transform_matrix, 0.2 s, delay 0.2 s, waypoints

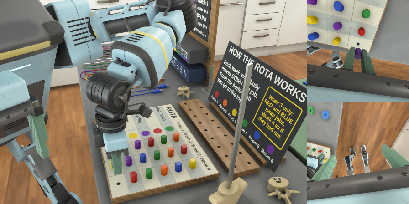R 492 -109 1043, 0 0 -100, 0 -100 0, 110. L 407 142 824, 0 0 -100, 87 -50 0, 16. Base. Camera 831 -164 1307, -60 62 -51, 72 69 -1
right matrix: 1.000 0.000 0.000 0.492 0.000 -1.000 0.000 -0.109 0.000 0.000 -1.000 1.043; gripper: 0.110
left matrix: 0.499 0.866 -0.002 0.407 0.866 -0.499 0.002 0.142 0.001 -0.002 -1.000 0.824; gripper: 0.016
base: 0.000 0.000 0.000

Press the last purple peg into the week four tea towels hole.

left matrix: 0.497 0.868 -0.008 0.408 0.868 -0.497 0.000 0.141 -0.004 -0.007 -1.000 0.810; gripper: 0.000
